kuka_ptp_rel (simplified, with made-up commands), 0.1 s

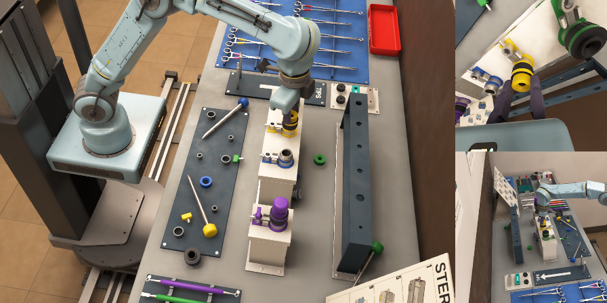R joints -13 29 -35 73 -11 90 -25, 616 -81 177, 10 -4 -99, 37 93 0, 28. Torso joints 412. Base. Camera 606 -826 917, -12 62 -77, 98 19 0

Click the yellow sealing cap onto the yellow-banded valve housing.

PTP_REL {A1 0.37, A2 0.32, A3 0.19, A4 -0.42, A5 -0.14, A6 0.91, A7 -0.50}
GRIP(43.4)
